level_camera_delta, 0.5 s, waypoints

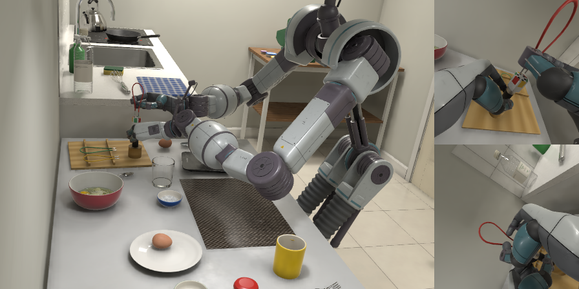R -246 586 1782, -66 1 -76, -75 9 65, 9, tips 24 37 133, 26 77 136, 9 55 84. L -241 714 1777, -44 57 69, 85 0 53, 8, tips 22 -38 153, 24 -76 154, 9 -56 78. Base. Camera 808, 4 37 93, 99 -11 0

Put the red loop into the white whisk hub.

R500506503499500499491t500504499i500496498m500500500 L500500500500500500492t501491498i501509497m500500500 B500500500
